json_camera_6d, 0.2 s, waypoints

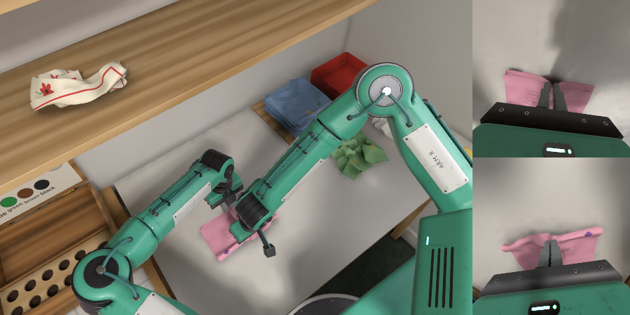R 35 219 947, -4 47 88, -80 51 -30, 2. L -28 151 1001, 11 63 77, 80 -52 31, 8. Base. Camera 938, -7 -58 -81
{"right": {"position": [0.035, 0.219, 0.947], "rotation": [0.596, 0.720, -0.356, -0.802, 0.514, -0.304], "gripper": 0.002}, "left": {"position": [-0.028, 0.151, 1.001], "rotation": [-0.590, -0.582, 0.559, 0.800, -0.515, 0.308], "gripper": 0.008}, "base": [0.000, 0.000, 0.000]}

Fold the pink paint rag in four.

{"right": {"position": [0.034, 0.205, 0.926], "rotation": [0.595, 0.720, -0.357, -0.803, 0.513, -0.304], "gripper": 0.000}, "left": {"position": [-0.030, 0.137, 0.980], "rotation": [-0.590, -0.581, 0.560, 0.800, -0.515, 0.308], "gripper": 0.008}, "base": [0.000, 0.000, 0.000]}
